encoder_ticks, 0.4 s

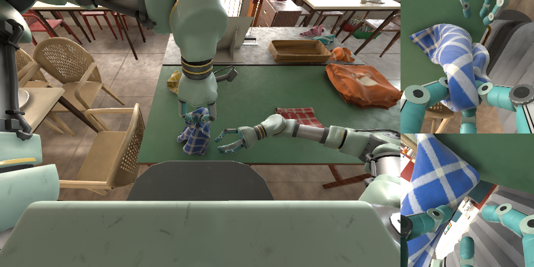R joints 56 55 -91 106 -46 52 -34, 347 -88 877, -23 92 -31, -95 -28 -13, 40, tips 0 -28 147, 24 14 147, -24 14 146. L joints 120 14 -98 119 -91 91 -53, 340 4 1079, 0 0 -100, -58 -81 0, 2, tips 0 10 143, 7 -3 141, -8 -3 142. Torso joints 369. Base. Head 0 58. Camera 94 -2 1389, 53 0 -85, 0 -100 0
2689,2679,1018,3256,1524,2645,1662,40,0,-28,147,24,14,147,-24,14,146,3415,2212,928,3407,1012,3080,1447,2,0,10,143,7,-3,141,-8,-3,142,369,0,0,2048,2048,2708

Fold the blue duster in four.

2689,2678,1017,3256,1523,2644,1662,40,0,-28,147,25,14,147,-24,14,146,3416,2212,928,3407,1012,3080,1448,20,0,-11,128,-20,11,118,19,11,119,369,0,0,2048,2046,2706
